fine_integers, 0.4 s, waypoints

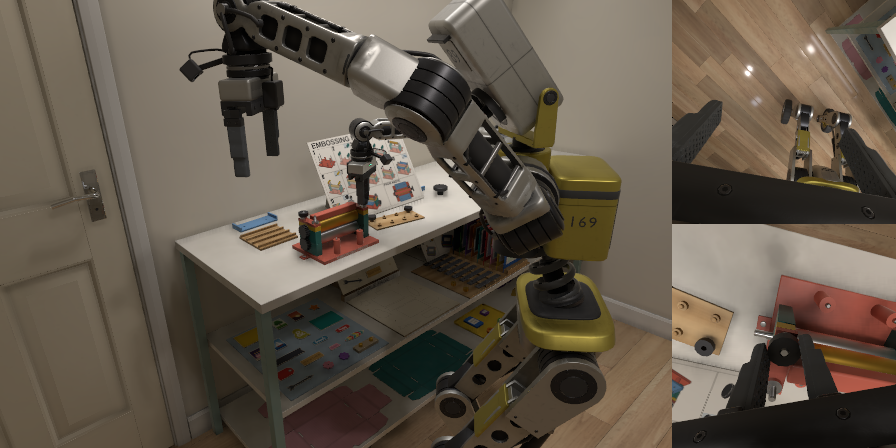R 437 -365 137, 0 0 -100, 18 98 0, 29. L 458 317 441, 0 0 -100, 0 -100 0, 110. Base. Camera 157 985 622, 24 -89 -38, -97 -25 -5
43679,-36533,13692,-2805,-31280,-24,2861,45805,31683,44137,31410,18,0,11000,0,0,0

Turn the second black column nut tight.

43700,-36580,13709,-16877,-26487,-41,1673,45741,31667,44151,31413,11,1,11000,-34,60,-2
